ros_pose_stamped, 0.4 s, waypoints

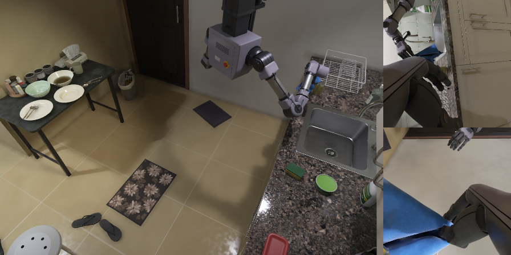R 543 -293 403, 81 7 -59, -3 100 8, 0, tips 17 40 124, 21 55 127, 5 51 127, -11 47 121, -28 48 110. L 477 190 331, 73 -19 -66, 26 97 0, 60, tips 15 -9 124, 24 -84 125, 5 -84 125, -14 -85 122, -36 -85 110. Base. Camera -1020 -1016 1392, 39 56 -73, 82 -57 0
right_pose: {position: {x: 0.5430, y: -0.2926, z: 0.4027}, orientation: {x: 0.007, y: 0.891, z: 0.043, w: 0.452}}
right_gripper: {position: 0.0000}
right_thumb: {thumb_x: 0.0167, thumb_y: 0.0398, thumb_z: 0.1236}
right_index: {index_x: 0.0211, index_y: 0.0551, index_z: 0.1270}
right_middle: {middle_x: 0.0050, middle_y: 0.0505, middle_z: 0.1275}
right_ring: {ring_x: -0.0107, ring_y: 0.0469, ring_z: 0.1214}
right_little: {little_x: -0.0283, little_y: 0.0480, little_z: 0.1096}
left_pose: {position: {x: 0.4773, y: 0.1904, z: 0.3314}, orientation: {x: 0.117, y: 0.903, z: -0.054, w: 0.410}}
left_gripper: {position: 0.0603}
left_thumb: {thumb_x: 0.0149, thumb_y: -0.0089, thumb_z: 0.1239}
left_index: {index_x: 0.0239, index_y: -0.0841, index_z: 0.1251}
left_middle: {middle_x: 0.0050, middle_y: -0.0844, middle_z: 0.1248}
left_ring: {ring_x: -0.0141, ring_y: -0.0846, ring_z: 0.1217}
left_little: {little_x: -0.0360, little_y: -0.0850, little_z: 0.1096}
base: {forward: 0.0000, left: 0.0000, turn_left: 0.000}

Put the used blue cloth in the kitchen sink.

right_pose: {position: {x: 0.5432, y: -0.2920, z: 0.4026}, orientation: {x: 0.008, y: 0.891, z: 0.042, w: 0.452}}
right_thumb: {thumb_x: 0.0201, thumb_y: 0.0732, thumb_z: 0.1055}
right_index: {index_x: 0.0191, index_y: 0.0282, index_z: 0.1150}
right_middle: {middle_x: 0.0050, middle_y: 0.0364, middle_z: 0.1194}
right_ring: {ring_x: -0.0109, ring_y: 0.0468, ring_z: 0.1214}
right_little: {little_x: -0.0287, little_y: 0.0479, little_z: 0.1096}
left_pose: {position: {x: 0.4773, y: 0.1911, z: 0.3318}, orientation: {x: 0.117, y: 0.903, z: -0.055, w: 0.411}}
left_gripper: {position: 0.0606}
left_thumb: {thumb_x: 0.0150, thumb_y: -0.0088, thumb_z: 0.1239}
left_index: {index_x: 0.0240, index_y: -0.0843, index_z: 0.1252}
left_middle: {middle_x: 0.0050, middle_y: -0.0846, middle_z: 0.1249}
left_ring: {ring_x: -0.0143, ring_y: -0.0847, ring_z: 0.1218}
left_little: {little_x: -0.0358, little_y: -0.0841, little_z: 0.1096}
base: {forward: -0.0234, left: -0.0715, turn_left: -0.128}
